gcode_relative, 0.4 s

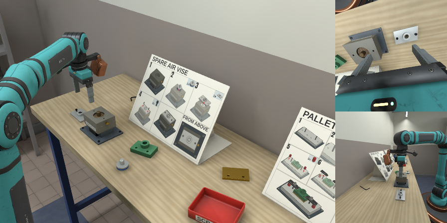R 565 359 1016, 0 0 -100, 10 100 0, 110. Camera -73 -764 1678, 61 60 -52, 69 -72 -3

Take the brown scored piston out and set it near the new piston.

G91 G1 X-5.6 Y-71.9 Z-8.7
